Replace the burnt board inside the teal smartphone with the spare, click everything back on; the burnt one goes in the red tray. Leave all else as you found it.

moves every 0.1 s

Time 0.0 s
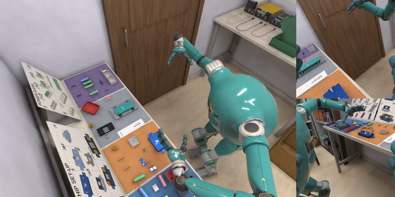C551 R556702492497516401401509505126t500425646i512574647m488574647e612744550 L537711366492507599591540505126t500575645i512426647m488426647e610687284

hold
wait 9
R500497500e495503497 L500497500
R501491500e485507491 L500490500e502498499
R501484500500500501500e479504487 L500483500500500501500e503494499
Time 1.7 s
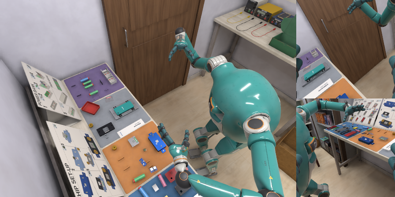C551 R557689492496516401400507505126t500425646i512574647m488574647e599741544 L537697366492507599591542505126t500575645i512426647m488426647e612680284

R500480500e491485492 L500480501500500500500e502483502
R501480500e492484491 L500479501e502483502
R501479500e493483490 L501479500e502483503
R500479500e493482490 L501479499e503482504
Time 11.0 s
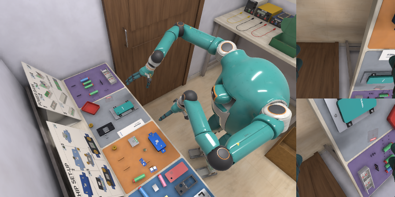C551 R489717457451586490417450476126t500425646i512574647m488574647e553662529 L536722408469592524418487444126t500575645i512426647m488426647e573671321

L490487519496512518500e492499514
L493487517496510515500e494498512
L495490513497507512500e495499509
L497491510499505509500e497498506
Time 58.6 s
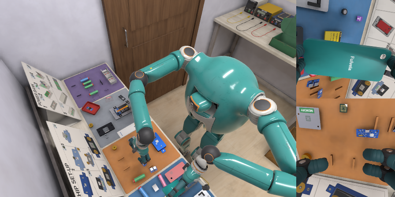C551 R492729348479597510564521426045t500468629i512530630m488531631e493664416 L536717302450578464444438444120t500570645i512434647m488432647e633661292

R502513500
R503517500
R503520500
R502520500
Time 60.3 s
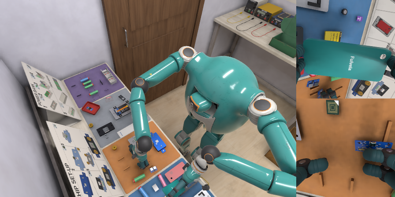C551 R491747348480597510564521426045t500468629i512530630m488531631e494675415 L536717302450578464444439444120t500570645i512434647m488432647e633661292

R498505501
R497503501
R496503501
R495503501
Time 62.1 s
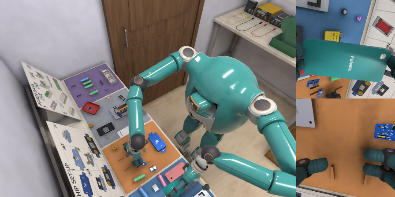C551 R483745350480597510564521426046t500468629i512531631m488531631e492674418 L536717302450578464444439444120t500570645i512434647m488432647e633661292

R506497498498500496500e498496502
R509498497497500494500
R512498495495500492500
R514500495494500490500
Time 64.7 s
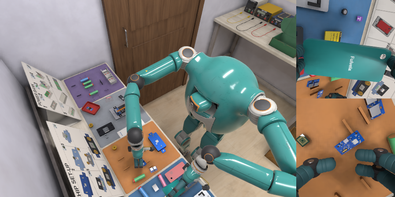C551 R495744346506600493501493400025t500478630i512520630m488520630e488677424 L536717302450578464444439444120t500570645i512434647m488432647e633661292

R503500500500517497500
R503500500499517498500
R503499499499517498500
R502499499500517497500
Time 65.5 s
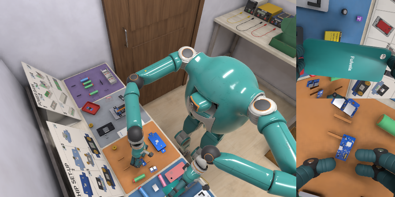C551 R498744345509599489450495414025t500478630i512520630m488520630e487679427 L536717302450578464444439444120t500570645i512434647m488432647e633661292

R502499500500517496500
R502499499500517497500
R503501499500515497500
R503502500501514497500
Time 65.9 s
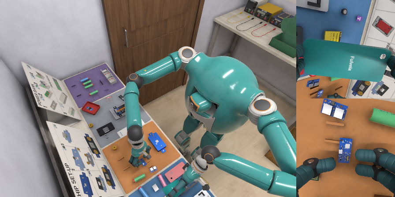C551 R499743345511598486430498429025t500478630i512520630m488520630e486679428 L536717302450578464444438444120t500570645i512434647m488432647e633661292

R501502500501510498500
R501502500500506498500
R501502500500503499500
R500501500500501500500
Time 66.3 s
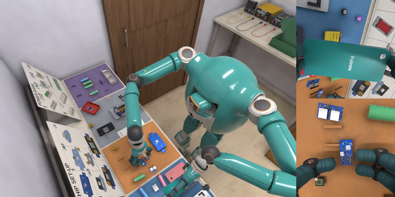C551 R499744345512598486422501437025t500478630i512520630m488520630e486680428 L536717302450578464444439444120t500570645i512434647m488432647e633661292

hold
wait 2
R500503500
R501505499
R502508498
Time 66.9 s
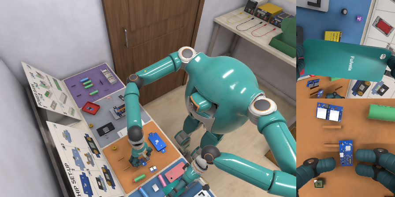C551 R499746345512598486422501437025t500478630i512520630m488520630e486681428 L536717302450578464444439444120t500570645i512434647m488432647e633661292

R501510498
R501509499
R501507499
R500504499
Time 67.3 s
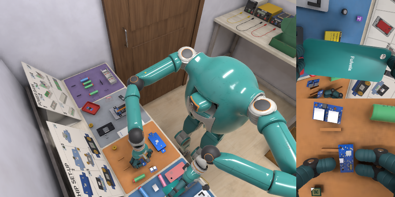C551 R500749344512598486422501437025t500478630i512520630m488520630e487683427 L536717302450578464444439444120t500570645i512434647m488432647e633661292

R500502499
hold
hold
hold
Rt500505500i500495500m500495500
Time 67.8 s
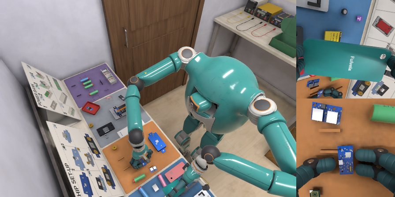C551 R500750344512598486422501437025t500478630i512520630m488520630e488683427 L536717302450578464444438444120t500570645i512434647m488432647e633661292

hold
Rt500505500 Lt500488502i500510502m500509502
Rt500503500i500495500m500495500
Rt500503500i500495500m500495500
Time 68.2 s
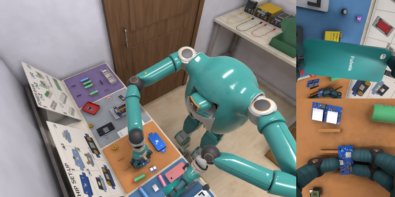C551 R500750344512598486422501437014t500484630i512515631m488515631e488683427 L536717302450578464444439444120t500570645i512434647m488432647e633661292

Rt500498500i500498500m500500501
Rt500500499m500499499
Rt500502497i500499498m500499498
Rt500502498
Rt500503499i500497499m500497499
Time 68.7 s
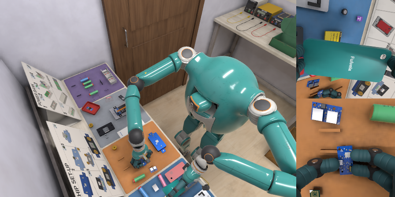C551 R500750344512598486422501437014t500484628i512514630m488515630e487683427 L536717302450578464444439444120t500570645i512434647m488432647e633661292

hold
hold
R500499500
R500498500
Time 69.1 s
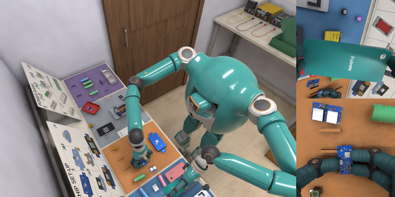C551 R500749344512598486422501437013t500484629i512514631m488514631e487683427 L536717302450578464444439444120t500570645i512434647m488432647e633661292

R498495501501500501500t500503499
R495493503502500502500
R490494506504500505500
R486498510507500507500
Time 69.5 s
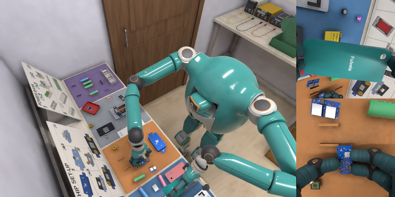C551 R497747346508599489422500437013t500484629i512513631m488514631e487681426 L536717302450578464444438444120t500570645i512434647m488432647e633661292

R484500510508500507500
R486503508507500507500
R491507505504500505500e502496496
R497508502502500502500
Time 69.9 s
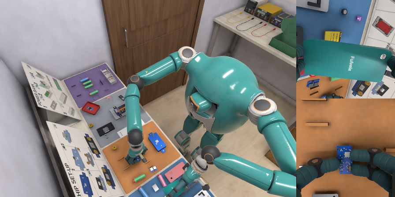C551 R491749349499600498422498437013t500484629i512513631m488514631e488679424 L536717302450578464444438444120t500570645i512434647m488432647e633661292

R499507501
R500505501
R500502500
hold
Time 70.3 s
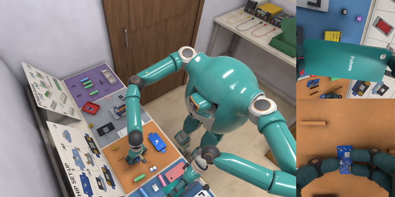C551 R491751349498600499422498437013t500484629i512514631m488514631e488679424 L536717303450578464444438444120t500570645i512434647m488432647e633661292

hold
Rt500502499i500498499m500498499
Rt500500501i500499500m500499500
Rt500498500i500502500m500502500
Rt500497500i500503500m500503500
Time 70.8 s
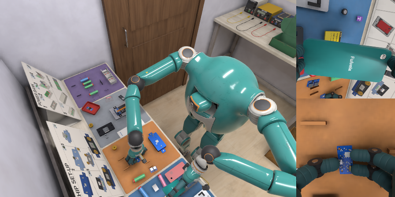C551 R491751349498600499422498437013t500484629i512514631m488514631e488679424 L536717303450578464444439444120t500570645i512434647m488432647e633661292

Rt500495500i500505500m500505500
Rt500491500i500510500m500510500
Rt500482502i500518500m500518500
Rt500482501i500519499m500518499
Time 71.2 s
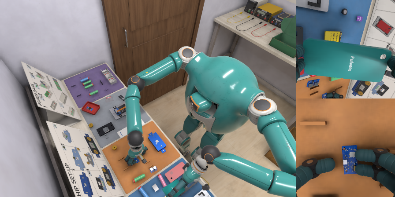C551 R491751349498600499422498437031t500475629i512523631m488523631e488679424 L536717303450578464444439444120t500570645i512434647m488432647e633661292

Rt500484502i500516499m500515499
Rt500489501i500504500m500503500
Ri500497500m500497500
Rt500496502
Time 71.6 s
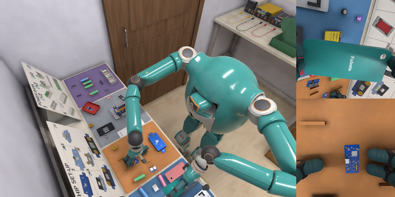C551 R491750349498600499422498437056t500462629i512536630m488535630e489679424 L536717302450578464444438444120t500570645i512434647m488432647e633661292

R500500501t500498501i500496500
R500498501t500500501m500498500
R500496500500498500500t500501501
R500493500500496500500t500504501
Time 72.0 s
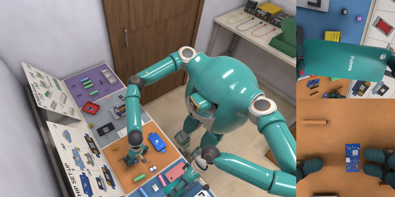C551 R491750350498600499422498437053t500461630i512531630m488531630e488679424 L536717302450579464444439444120t500570645i512434647m488432647e633661292

R500492500500492500500t500506499
R500494500500488500500t500506499
R500496500500486500500
R500498500500484500500
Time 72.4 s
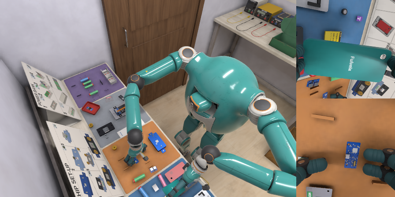C551 R491747350499600499432498426047t500467630i512531630m488531630e488677424 L536717302450578464444438444120t500570645i512434647m488432647e633661292

R500500500500483500500
R500500500500483500500
R500500500500483500500
R500500500500483500500
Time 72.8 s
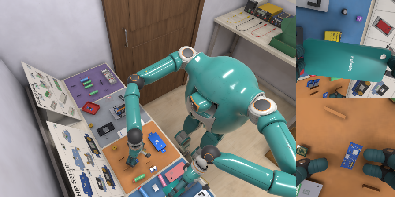C551 R491747349499600499457498410046t500468630i512531630m488531630e488678425 L536717302450578464444438444120t500570645i512434647m488432647e633661292

R501500501500483500500
R501500501500483500500
R500500500501483500500e500496499
R500500500501482500500
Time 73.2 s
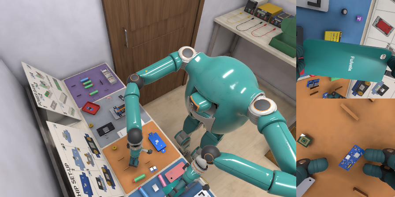C551 R491747350499600499482499402046t500468630i512531630m488531630e488677425 L536717303450578464444439444120t500570645i512434647m488432647e633661292

R500499500500482500500
R500499500500483500500
R500500500500483500500
R500500500500483500500
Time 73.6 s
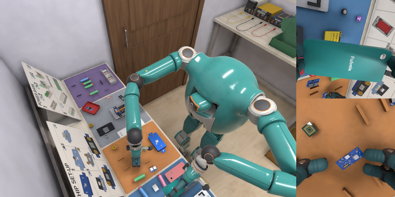C551 R491746350500600499509499400046t500468630i512531630m488531630e487677425 L536717303450578464444438444120t500570645i512434647m488432647e633661292

R500500500500483500500
R500500500500483500500
R500500500500483500500
R500499500500483500500
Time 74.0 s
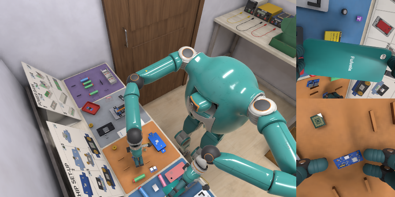C551 R491746350500600499535499406046t500468630i512531630m488531630e487677425 L536717302450578464444438444120t500570645i512434647m488432647e633661292

R500499501500484500500
R500500501500484500500
R500501500500486500500e501497499
R500501500500489500500
